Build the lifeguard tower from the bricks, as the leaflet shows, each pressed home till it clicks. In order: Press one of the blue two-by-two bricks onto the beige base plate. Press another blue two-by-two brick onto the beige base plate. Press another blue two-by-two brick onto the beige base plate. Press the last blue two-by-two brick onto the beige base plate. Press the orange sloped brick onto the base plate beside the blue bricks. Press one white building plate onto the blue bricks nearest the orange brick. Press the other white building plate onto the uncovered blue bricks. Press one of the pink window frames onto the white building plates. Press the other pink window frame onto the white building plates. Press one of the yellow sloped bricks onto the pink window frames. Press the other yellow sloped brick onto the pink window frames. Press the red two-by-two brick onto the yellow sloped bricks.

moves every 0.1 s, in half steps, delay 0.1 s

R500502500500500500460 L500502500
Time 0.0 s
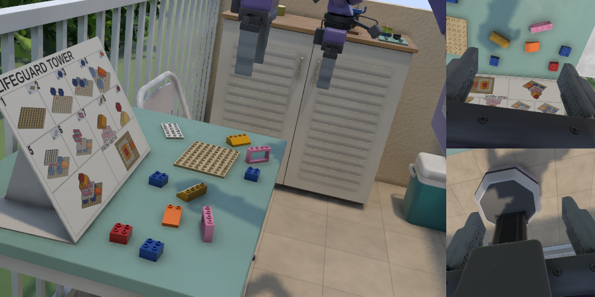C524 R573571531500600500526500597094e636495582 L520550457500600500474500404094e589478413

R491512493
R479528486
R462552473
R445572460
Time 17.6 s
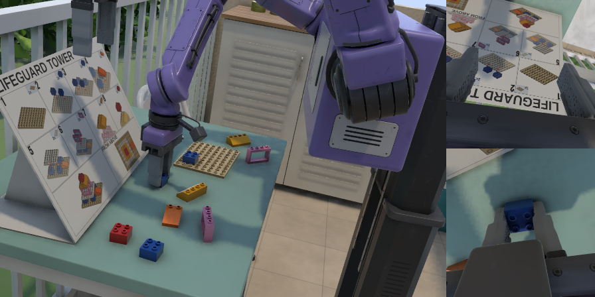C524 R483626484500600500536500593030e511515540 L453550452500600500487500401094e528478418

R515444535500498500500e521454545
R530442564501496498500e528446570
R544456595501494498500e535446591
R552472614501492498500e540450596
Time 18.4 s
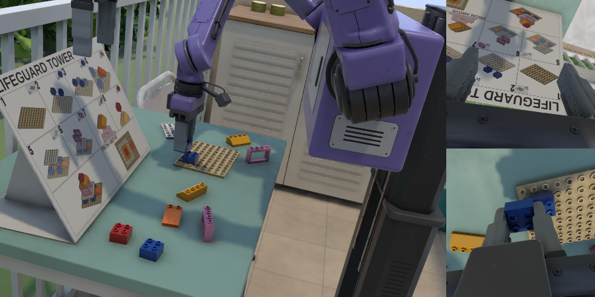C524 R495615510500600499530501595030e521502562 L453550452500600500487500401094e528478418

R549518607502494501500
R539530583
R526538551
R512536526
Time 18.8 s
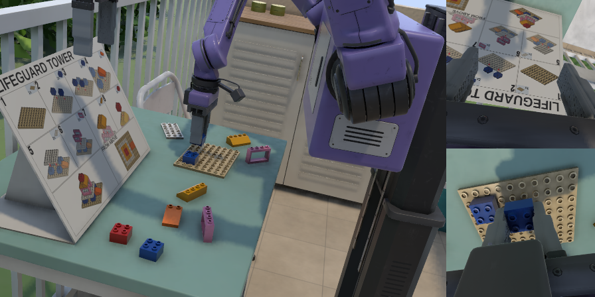C524 R503618527499600499527501596030e528499575 L453550452500600500487500401094e528478418

R504524507501500498500
hold
hold
hold
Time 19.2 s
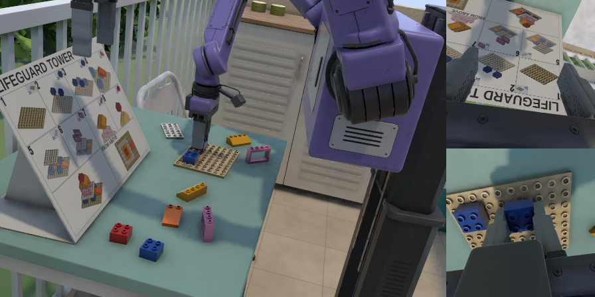C524 R503621529500600500527500596030e527501575 L453550452500600500487500401094e528478418

hold
R500506500
R500510500
R500512500
R500514500
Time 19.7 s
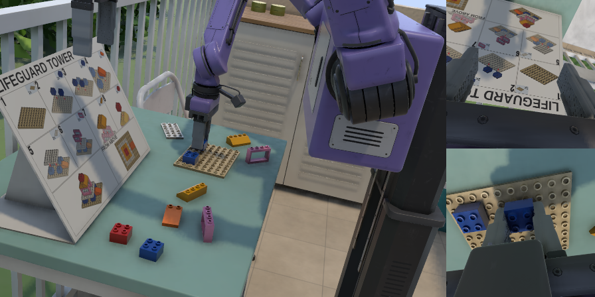C524 R503622529500600500527500596030e527501575 L453550452500600500487500401094e528478418

R500514500
R500514500
R500514500
R500514500
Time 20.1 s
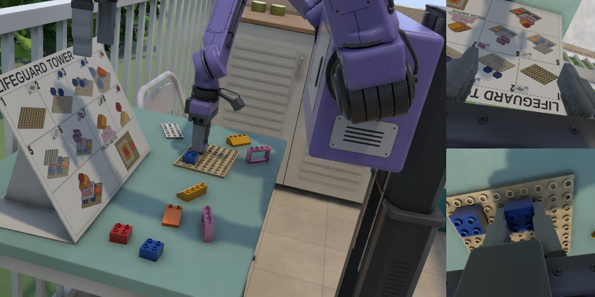C524 R503624529500600500527500596030e526502574 L453550452500600500487500401094e528478418

R502516501e492510500
R502522501e490512499
R502524501e490514497
R502524501e489512495
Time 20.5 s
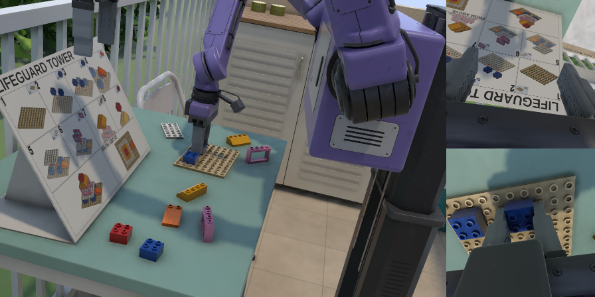C524 R503625529500600500527500596030e525503574 L453550452500600500487500401094e528478418

R500502500500500500500e502498501
Re500498500
hold
hold
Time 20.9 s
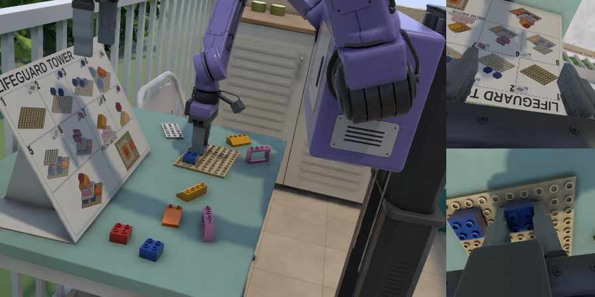C524 R503625529500600500527500596030e525503574 L453550452500600500487500401094e528478418

hold
hold
R500502500500500500523
hold
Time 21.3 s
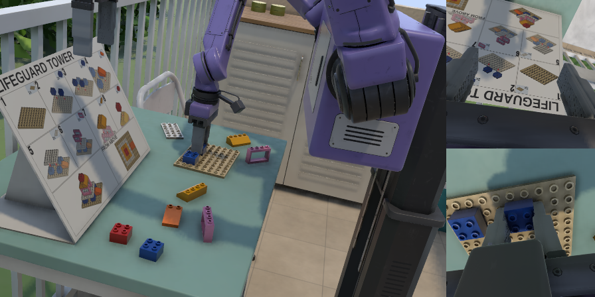C524 R503625529500600500527500596030e525503574 L453550452500600500487500401094e528478418

hold
R502502501
hold
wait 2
R500484500
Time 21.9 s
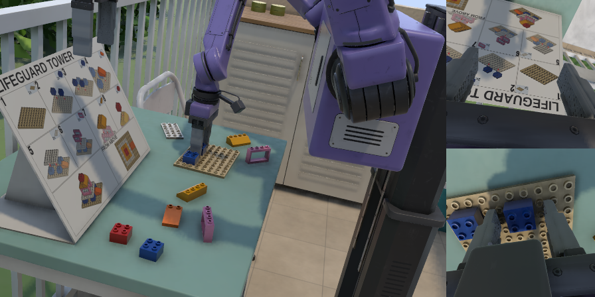C524 R504625529500600500527500596053e525503574 L453550452500600500487500401094e528478418

R497464503
R482438512501500498500
R464426525499500496500
R440432544496500491500e543504562
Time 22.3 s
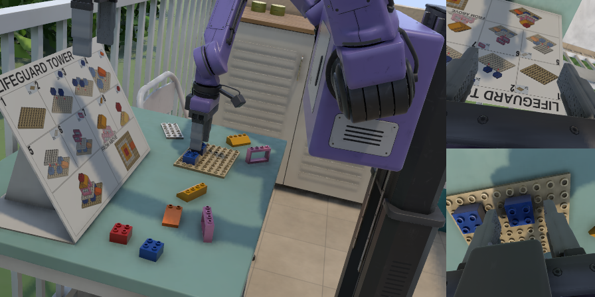C524 R502618530500600500527500596053e530499578 L453550452500600500487500401094e528478418

R421446559496500484500e527528561
R408468570495500480500
R403482575495498480500
R399490572493498479500
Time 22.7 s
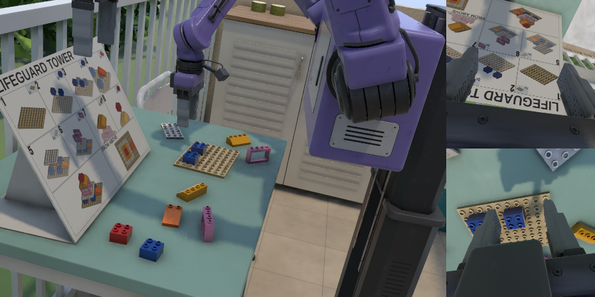C524 R489609540509600498527500596053e533505587 L453550452500600500487500401094e528478418

R398494569495500480500e461552498
R394496562495500480500e449556482
R392500553495500480500e439562467
R390512538496500484500e433568450
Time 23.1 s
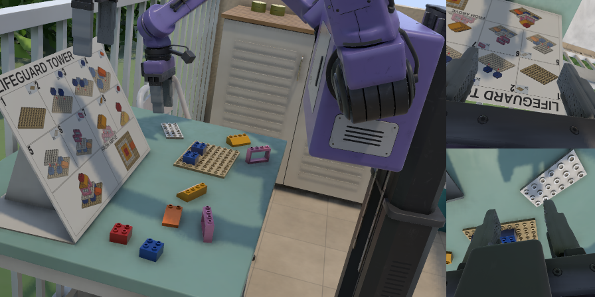C524 R472608551521598494526500596053e525514585 L453550452500600500487500401094e528478418

R399530522497500489500
R427546509
R458554501
R484542500
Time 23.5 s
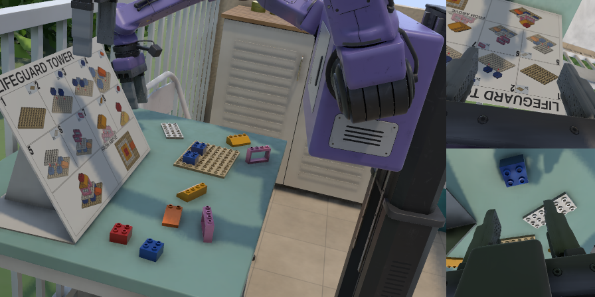C524 R458611555528596492526500597053e517523578 L453550452500600500487500401094e528478418

hold
hold
hold
hold
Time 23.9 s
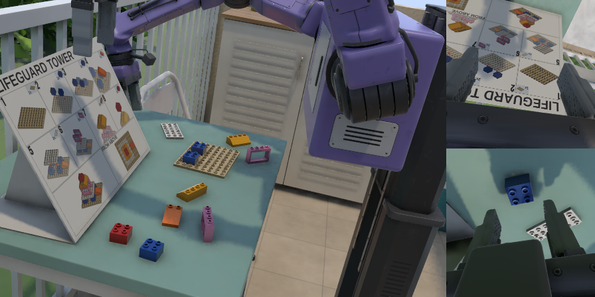C524 R456616555527596492526500597053e515527576 L453550452500600500487500401094e528478418

R497518503500496500500
R496534505500494500500
R496546505500494500500
R497548503
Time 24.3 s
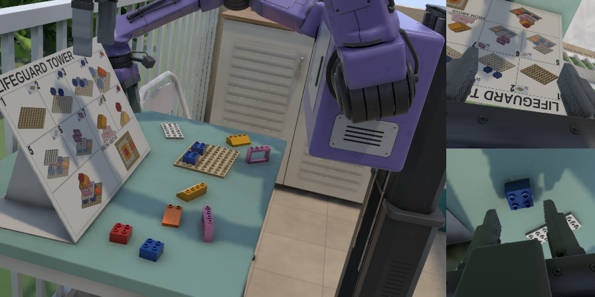C524 R456619555527596493524500597053e514528575 L453550452500600500487500401094e528478418

R498540501501498502500
R500530500
R500518500
hold
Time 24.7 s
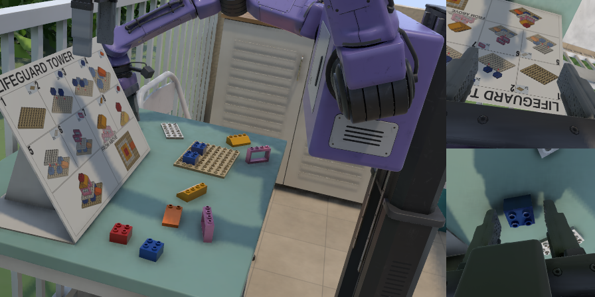C524 R455625555527596494523500597053e513532574 L453550452500600500487500401094e528478418

hold
R500502500
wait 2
R500502500500500500460
R500502500500500500460
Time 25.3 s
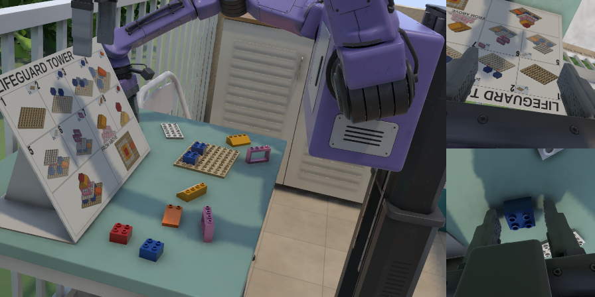C524 R455625555526596494523500597053e513533574 L453550452500600500487500401094e528478418

R500502500500500500460
R500502500500500500490
R500502500500500500490
R500502500500500500490
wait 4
R500480500
R507456498e510472515
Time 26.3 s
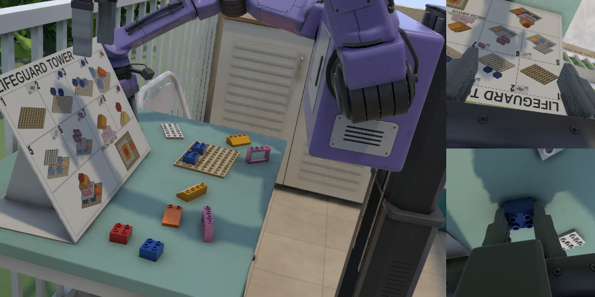C524 R455625556526596494523500597030e513533574 L453550452500600500487500401094e528478418

R531430494
R562422486
R597434481
R623456476499502498500e567422558
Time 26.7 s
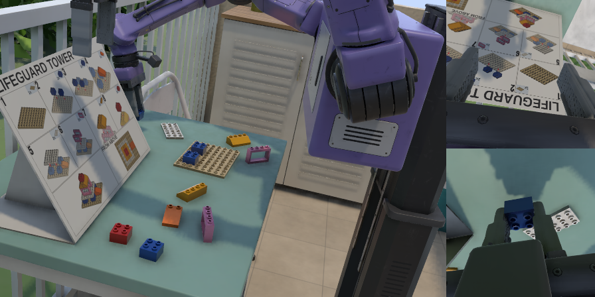C524 R463613554525597494523500597030e519521580 L453550452500600500487500401094e528478418

R637480471e570438556
R642494466499504498500e567450552
R642500460e560456539
R639502449501504498500e552460529
